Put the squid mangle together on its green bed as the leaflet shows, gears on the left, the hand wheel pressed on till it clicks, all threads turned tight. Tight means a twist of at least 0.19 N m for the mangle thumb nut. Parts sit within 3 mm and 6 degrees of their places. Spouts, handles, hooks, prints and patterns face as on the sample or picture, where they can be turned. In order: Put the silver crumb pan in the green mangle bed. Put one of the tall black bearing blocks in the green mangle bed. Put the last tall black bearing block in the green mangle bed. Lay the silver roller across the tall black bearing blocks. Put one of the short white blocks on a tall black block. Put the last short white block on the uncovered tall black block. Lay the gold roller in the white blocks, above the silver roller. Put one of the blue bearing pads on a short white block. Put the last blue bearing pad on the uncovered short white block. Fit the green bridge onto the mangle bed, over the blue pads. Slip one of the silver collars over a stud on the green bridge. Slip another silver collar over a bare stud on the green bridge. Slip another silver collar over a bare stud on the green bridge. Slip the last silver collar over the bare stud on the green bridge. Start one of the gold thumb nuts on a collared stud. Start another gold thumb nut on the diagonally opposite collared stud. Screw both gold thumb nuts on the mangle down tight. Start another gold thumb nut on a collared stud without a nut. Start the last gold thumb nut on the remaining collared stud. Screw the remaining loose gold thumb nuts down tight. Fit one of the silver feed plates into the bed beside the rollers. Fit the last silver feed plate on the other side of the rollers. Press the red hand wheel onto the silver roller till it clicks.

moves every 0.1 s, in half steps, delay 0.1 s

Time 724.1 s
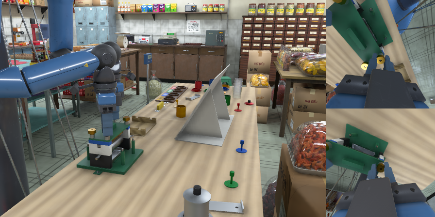C516 R458583459500600500520500402023e387536424 L456583498500600500453500588023e396536550

R498500500500606500500 L500500500500608500500
R498500500500608500500 L500500500500608500500
R498500502500584500500 L500500500500584500500
R498500502500540500500 L500500500500540500500
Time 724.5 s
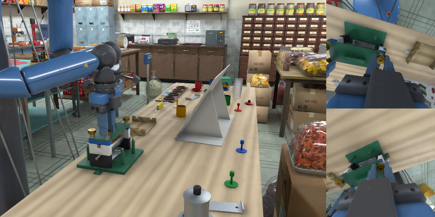C516 R458583458500600500443500418023e387536424 L456583498500600500531500595023e396536550

hold
hold
R498500502500500500510 L500500500500500500510
R498500502500500500508 L500500500500500500508
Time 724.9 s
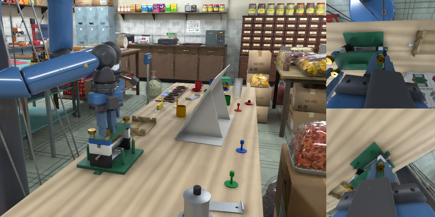C516 R458583458500600500429500430023e387536424 L456583498500600500548500588023e396536550

hold
hold
hold
hold
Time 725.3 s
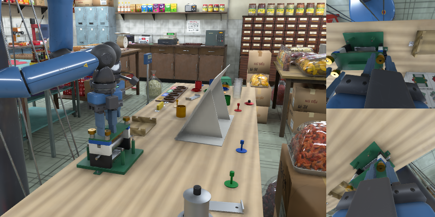C516 R458583459500600500429500430031e387536424 L456583498500600500548500588031e396536550

hold
L500500500
R500498500500492500500 L500500500500492500500
R500498500500454500500 L500500500500454500500
R500500500500414500500 L500500500500414500500
R500500500500396500500 L500500500500396500500
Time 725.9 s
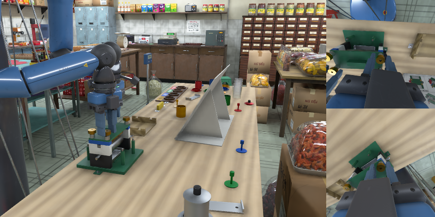C516 R458583459500600500440500420031e387536424 L456583498500600500534500594031e396536550

R500500500500394500500 L500500500500394500500
R500500500500392500500 L500500500500394500500
R500500500500392500500 L500500500500392500500
R500500500500392500500 L500498500500392500500
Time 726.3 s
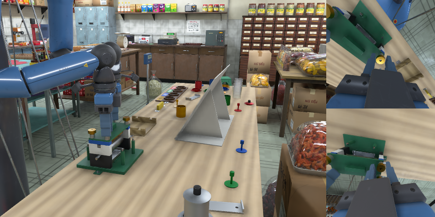C516 R458583459500600500515500401031e387536424 L456584498500600500457500590031e396536550

R500498500500392500500 L500498500500392500500
R500498500500392500500 L500500500500392500500
R500500500500392500500 L500500500500392500500
R500500500500392500500 L500500500500392500500
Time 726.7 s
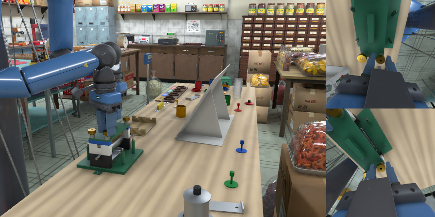C516 R458583459500600500582500443031e387536424 L456583498500600500405500531031e396536550

R500500500500394500500 L500500500500392500500
R500500500500394500500 L498500500500392500500
R500500500500392500500 L498500500500392500500
R500500500500392500500 L500500500500392500500
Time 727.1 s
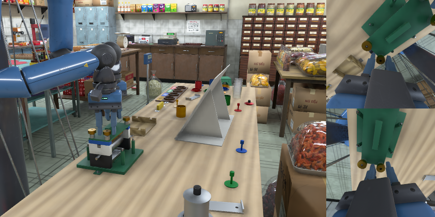C516 R458583459500600500598500521031e387536424 L456584498500600500412500452031e396536550

R500500500500392500500 L500500500500392500500
R500498500500392500500 L500498500500394500500
R500498500500400500500 L500498500500400500500
R500500500502438500500 L500500500498438500500
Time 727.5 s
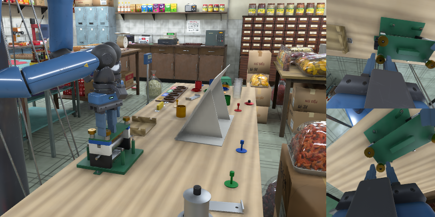C516 R458583459500600500552501586031e387536424 L456584498500600500475500403031e396536550

R500500500502478500500 L500500500498478500500
R500500500500496500500
hold
R500500500500500500469 L500500500500500500469
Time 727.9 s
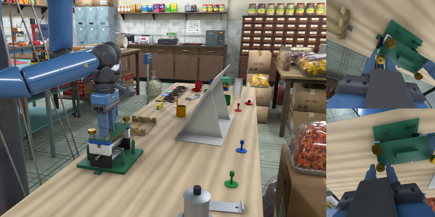C516 R458583459500600500526500597031e387536424 L456583498500600499503499400031e396536550

hold
hold
hold
hold
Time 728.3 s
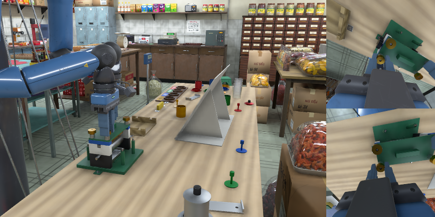C516 R458583458500600500526500597024e387536424 L456584498500600499503499400024e396536550

hold
R500498500500508500500 L500500500500508500500
R500498500500546500500 L500500500500546500500
R500500500500586500500 L500500500500586500500
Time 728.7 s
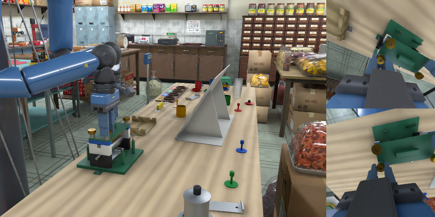C516 R458583458500600500532500595023e387536424 L456584498500600499496499400023e396536550

R500500500500604500500 L500500500500604500500
R500500502500608500500 L500500500500608500500
R500500502500608500500 L500500500500608500500
R500500502500608500500 L500498500500608500500
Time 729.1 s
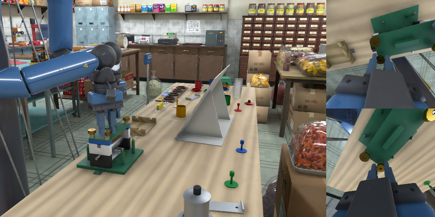C516 R458583458500600500589500545023e387536424 L456584498500600500427499432023e396536550

R500500502500608500500 L500498500500608498500
R500500502500608500500 L500498500500608498500
R500500502500608500500 L500498500500608500500
R500500502500606500500 L500498500500606500500
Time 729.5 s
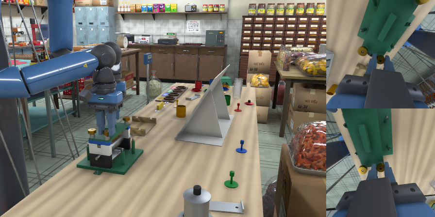C516 R458583458500600500597500475023e387536424 L456584498500600500400500496023e396536550

R500500502500606500500 L500498500500606498500
R500500502500608500500 L500498500500608500500
R500500502500608502500 L500498500500608500500
R500500502500608502500 L500498500500608500500
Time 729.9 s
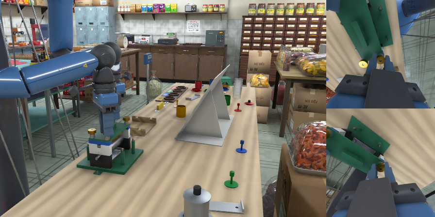C516 R458583458500600500540500408023e387535424 L456584498500600500436500577023e396536550

R500500502500608500500 L500498500500608500500
R500500500500608500500 L500498500498608500500
R500500500500608500500 L500498500498608500500
R500500500500600500500 L500498500500600500500
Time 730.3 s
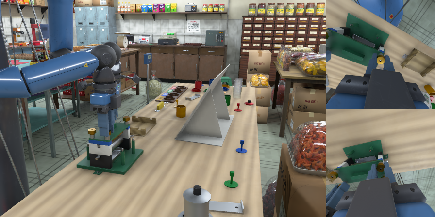C516 R458583459500600500470500405023e387536424 L456584498500600500501500600023e396536550

R500500500500562500500 L500498500500562500500
R500500500500522500500 L500498500498522500500
hold
hold
